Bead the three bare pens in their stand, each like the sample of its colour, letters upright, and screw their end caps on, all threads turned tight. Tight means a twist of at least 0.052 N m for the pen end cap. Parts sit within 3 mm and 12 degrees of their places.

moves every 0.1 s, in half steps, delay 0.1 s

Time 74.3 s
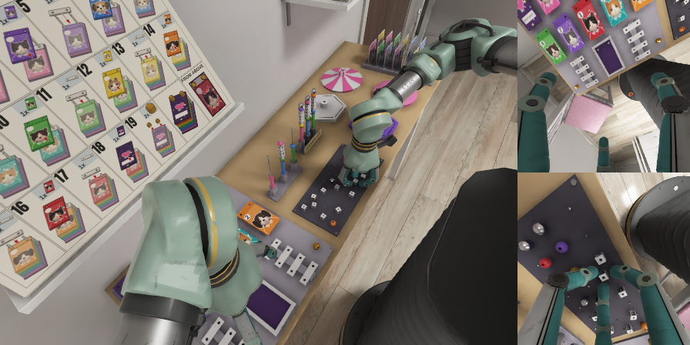C552 R547671366500600500487500401021t500482647i516509647m484509647e606598401 L476611276500600500561500579142t500582647i571459647m429459647e473558206

Rt500506500i494497500m505497500
Rt500506499i494497499m506497499
Rt500502499i496498498m504498498
Rt500505497i492495495m508495495
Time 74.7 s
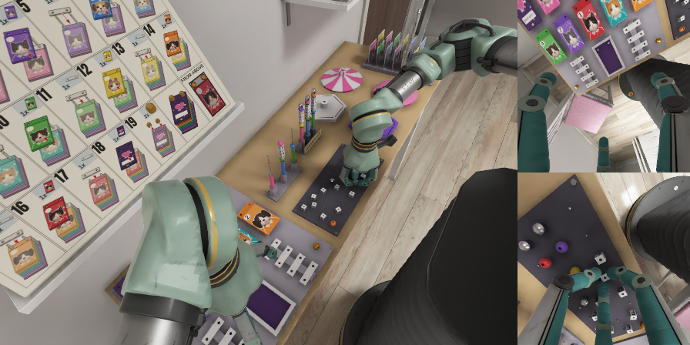C552 R547671366500600500487500401011t500487647i512507648m488507648e606598401 L476611276500600500561500579142t500582647i571459647m429459647e473558206

R503488500m508495495
R503470500t500506497
R495442503t500505498i494497497m506496497
R483414507t500504498i495498497m505497497
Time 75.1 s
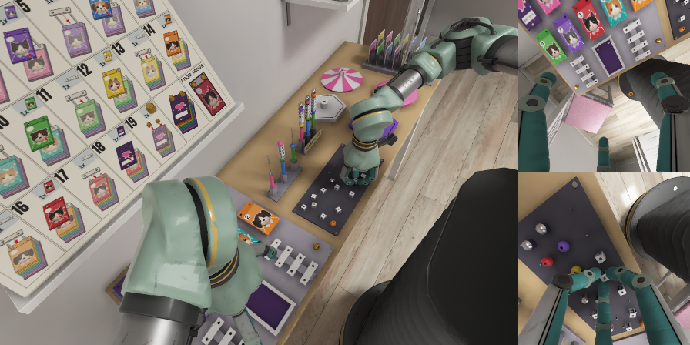C552 R547669366500600500487500401010t500487647i511506647m488507647e606597401 L476611276500600500561500579142t500582647i571459647m429459647e473558206

R467394513
R452384519
R438384525i495497498
R427386529
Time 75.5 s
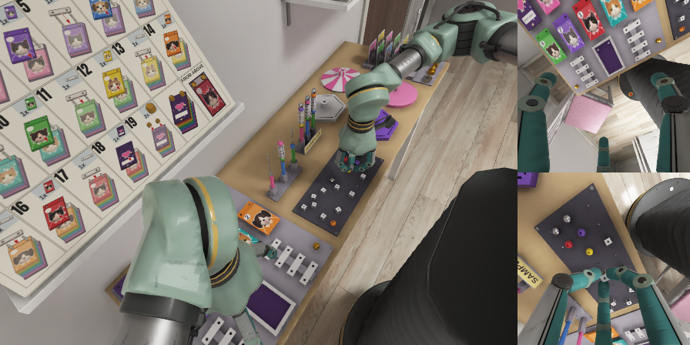C552 R543656368500600500487500401011t500487647i511506647m488507647e603589402 L477611276500600500561500579142t500582647i571459647m429459647e473558206

R418392532500498500500
R413396535
R409402537
R403408540
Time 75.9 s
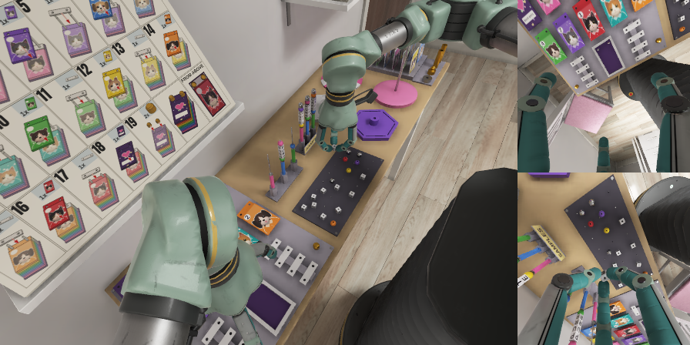C552 R529638374500600500487500401011t500487647i512506647m488507647e595578401 L476611276500600500561500579142t500582647i571459647m429459647e473558206

R401418540
R401432540
R409448537
R423466530500498500500
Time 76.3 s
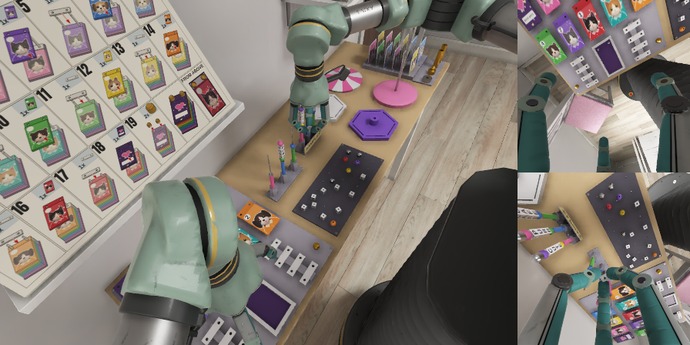C552 R513626381501600500488500401011t500487647i512506647m488507647e584569396 L476611276500600500561500579142t500582647i571459647m429459647e473558206

R446480522
R470490513
hold
R499496502500500503500
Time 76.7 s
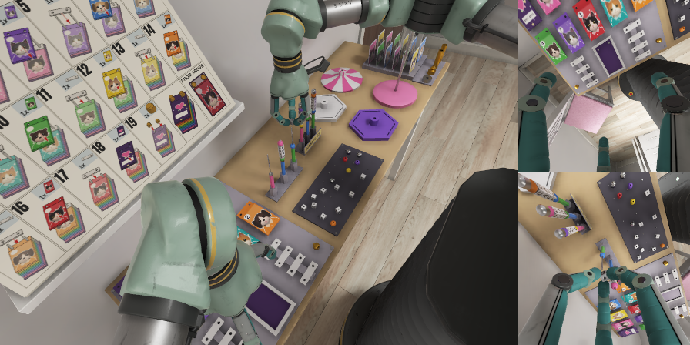C552 R504623384501600500488500401011t500487647i512506647m488507647e575566390 L476612276500600500561500579142t500582647i571459647m429459647e473558206

hold
hold
hold
hold
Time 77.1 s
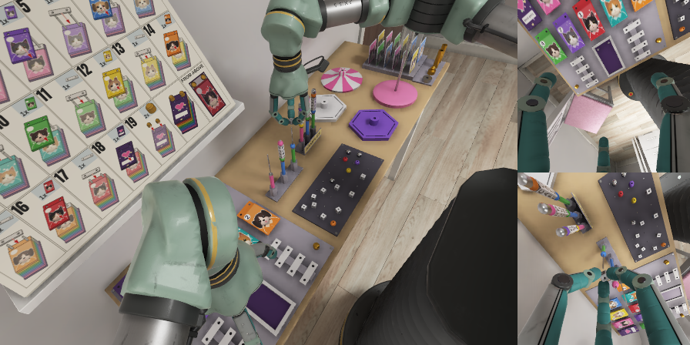C552 R504623384500600500488500401011t500487647i512506647m488507647e575566390 L476611276500600500561500579142t500582647i571459647m429459647e473558206

R502510501
R502520504
R502528504
R503530503
R503546500
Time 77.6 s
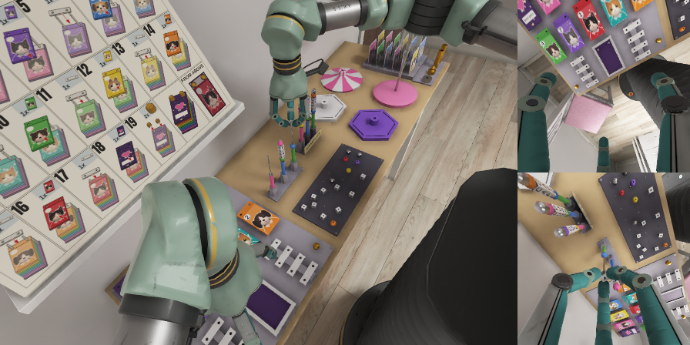C552 R504625385500600500488500401011t500487647i512506647m488507647e575567390 L476611276500600500561500579142t500582647i571459647m429459647e473558206

R503562500
R504578498
R504580498
R504566498
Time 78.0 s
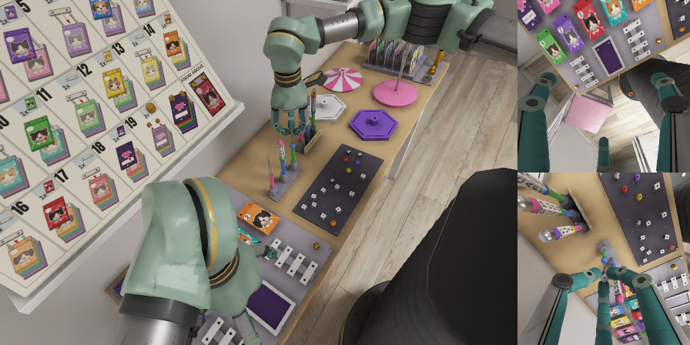C552 R504634385500600500488500401011t500487647i512506647m488507647e574573390 L476611276500600500561500579142t500582647i571459647m429459647e473558206

R503544500500498500500i495497497m504496498
R503522500
hold
hold
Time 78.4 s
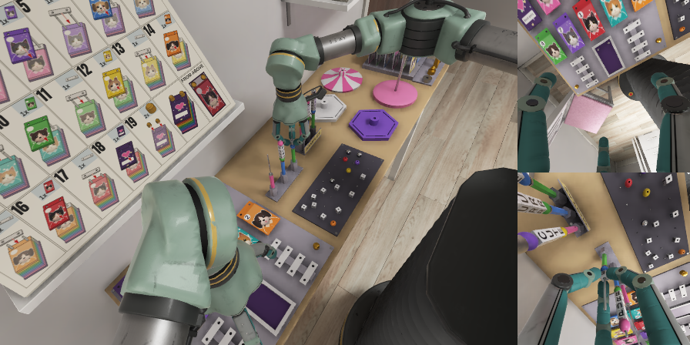C552 R504643385500600500489500401011t500487647i511506647m487507647e574578390 L476611276500600500561500579142t500582647i571459647m429459647e473558206

hold
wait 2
Rt500503498i497498498m504497498
Rt500501499i499499499m501499499
Rt500499500i501500500m499500500
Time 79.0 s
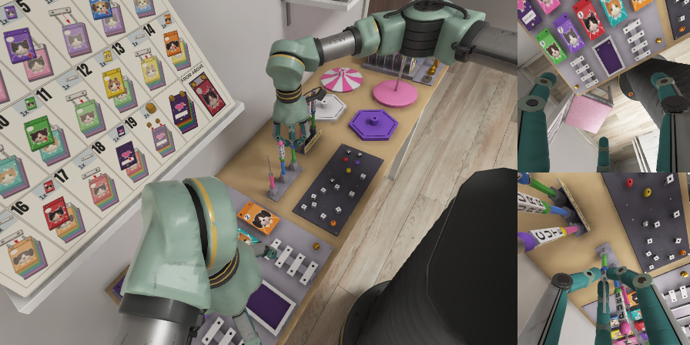C552 R504643385500600500489500401011t500486646i511506646m487507647e574578390 L476611276500600500561500579142t500582647i571459647m429459647e473558206

Rt500498500i502501500m498501500
Rt500497500i503502500m497502500
Rt500496500i503502500m497502500
Rt500497500i503502500
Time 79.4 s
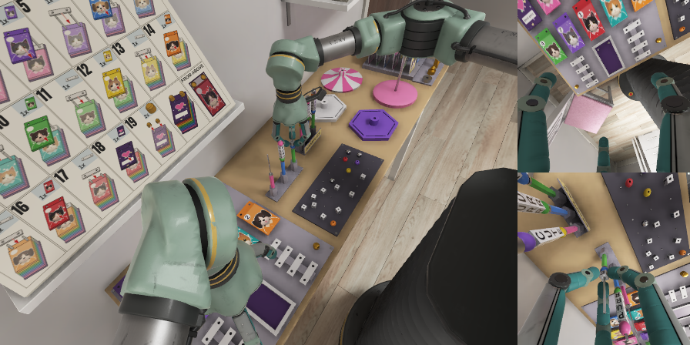C552 R504643385500600500489500401017t500484646i514508646m485508647e574578390 L476611276500600500561500579142t500582647i571459647m429459647e473558206

hold
R503494500
R503476500
R503452500
R504420498
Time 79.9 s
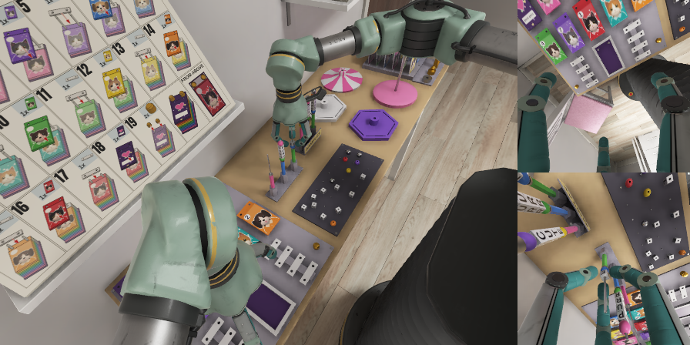C552 R504642385500600500489500401021t500481646i516509647m483509647e574578390 L476611276500600500561500579142t500582647i571459647m429459647e473558206

R508398494500496500500
R520402475500488500500
R535424451500480500500
R553466424500474500500
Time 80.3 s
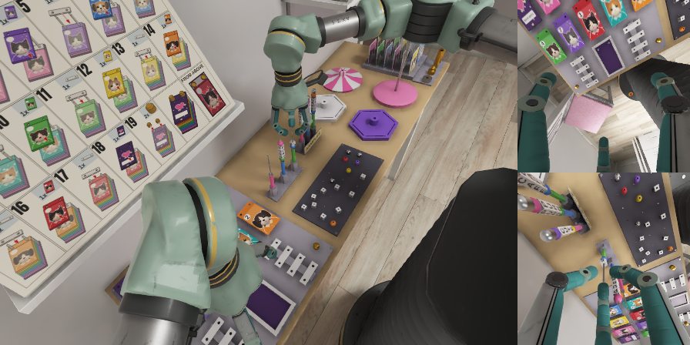C552 R504629384500600500491500400021t500481646i516509647m483509647e575570391 L476611276500600500561500579142t500582647i571459647m429459647e473558206

R568504405500474500500
R576540396500472500500
R578562393500472500500
R574578397500472500500
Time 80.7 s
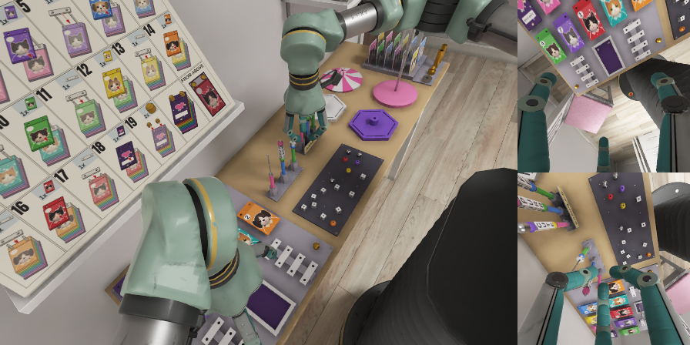C552 R513627371500600501505501400021t500481646i516509647m483509647e580568394 L476611276500600500561500579142t500582647i571459647m429459647e473558206

R572588400498472499500
R565598408498472499500
R561606415498472499500
R552612426497472500500
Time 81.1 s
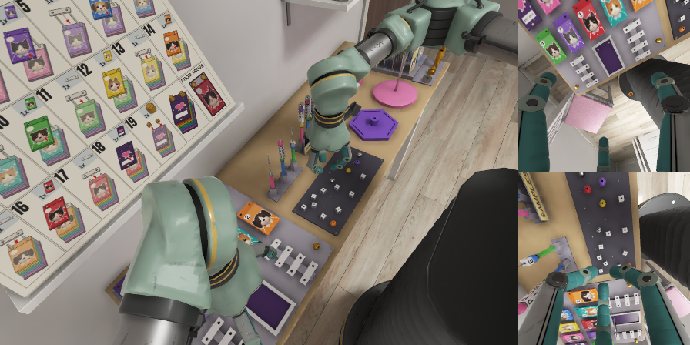C552 R523640355500600501520501402021t500481646i516509647m483509647e581577395 L476611276500600500561500579142t500582647i571459647m429459647e473558206

R542612441499472502500
R529600461499472502500
R517580478500472500500
R509550489500480500500
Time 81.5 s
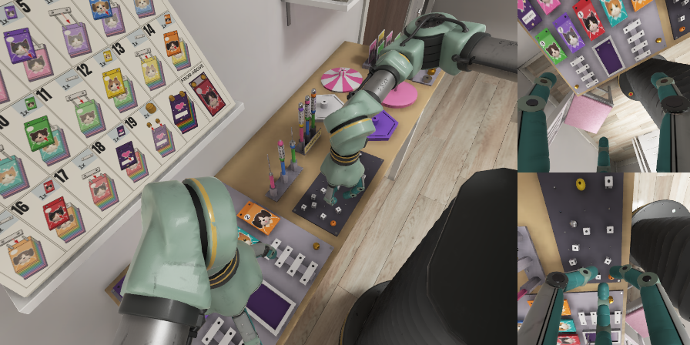C552 R530658345500600500534500406021t500481646i516509647m483509647e580589393 L476611276500600500561500579142t500582647i571459647m429459647e473558206

R505526497
hold
hold
hold
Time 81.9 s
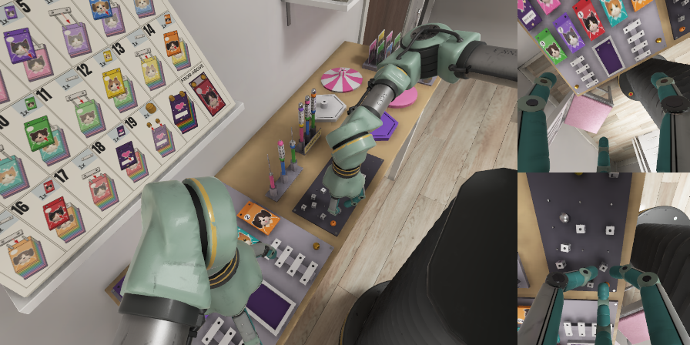C552 R531665344500600500542500409021t500481646i516509647m483509647e580593392 L476612276500600500561500579142t500582647i571459647m429459647e473558206

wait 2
R502508501
R502520501500502500500
R502532501
R503536500
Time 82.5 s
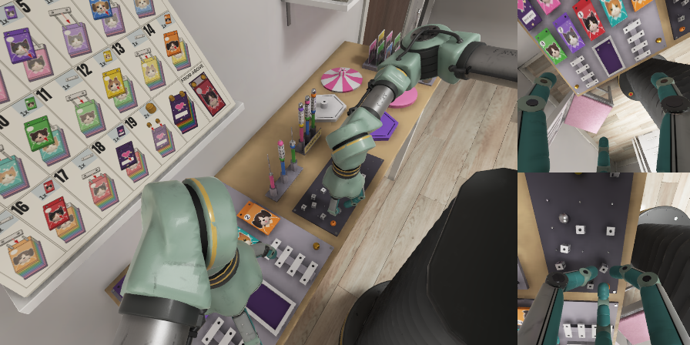C552 R531666344500600500542500409021t500481646i516509647m483509647e580594392 L476611276500600500561500579142t500582647i571459647m429459647e473558206

R503532500500502500500
R503524500
hold
hold
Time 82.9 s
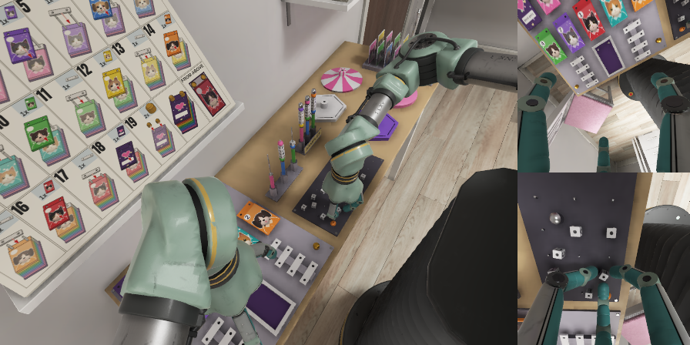C552 R531671344501600500541500409021t500481646i516509647m483509647e580597391 L476612276500600500561500579142t500582647i571459647m429459647e473558206

hold
R503500500m500501500
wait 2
Rt500505500i496498500m505498500
hold
Rt500505500i496498500
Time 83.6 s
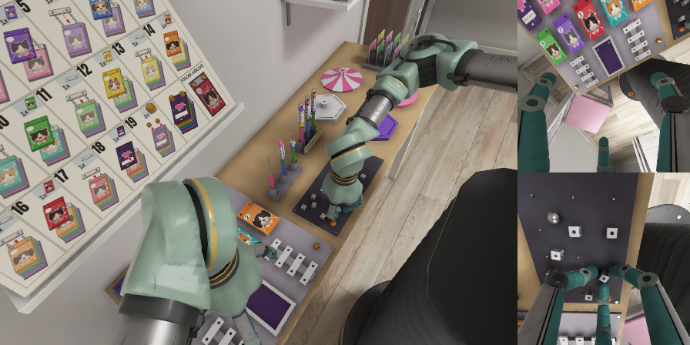C552 R531672344500600500541500409020t500482647i516509647m484509647e580598391 L476611276500600500561500579142t500582647i571459647m429459647e473558206

Rt500505500i495498500m505497500
Rt500505500i499500500m501500500
Rt500502499i497498498m503498498
Rt500504497i493496496m507496496
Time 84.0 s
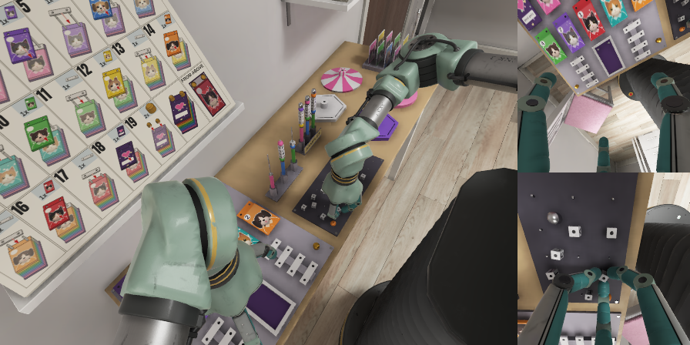C552 R531672344500600500541500409011t500487647i513507647m488507647e580598391 L476611276500600500561500579142t500582647i571459647m429459647e473558206

Ri492495495m508495495
R503488500m507496496
R502470501499496502500i493496497m507497497
R496440507499492502500i493497497m507498497
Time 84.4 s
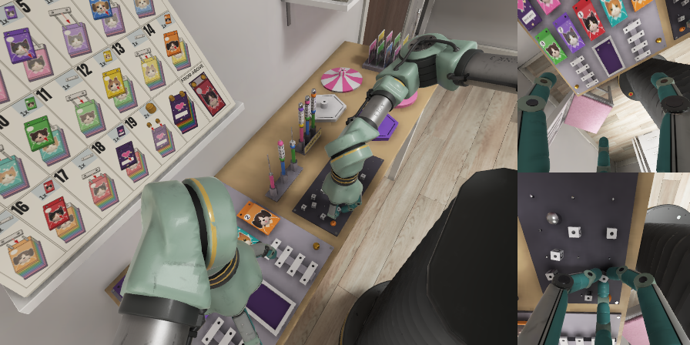C552 R531672344501600500541500409010t500488646i512506646m488506646e580598391 L476612276500600500561500579142t500582647i571459647m429459647e473558206

R490412518500484500500
R479392532502480501500
R470382546500476500500
R461382559500474500500
